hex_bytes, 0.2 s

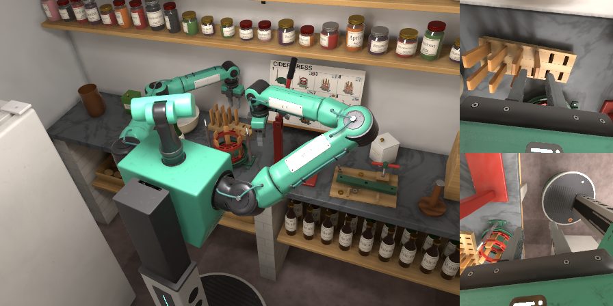R 12 981 1142, 0 100 -1, -21 -1 -98, 42. L -105 1186 1658, 1 100 1, 87 0 -49, 31. Base. Camera 1341, -7 67 74, 99 11 0

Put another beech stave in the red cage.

8008008008008008009F580880A88F800800800B87800800800
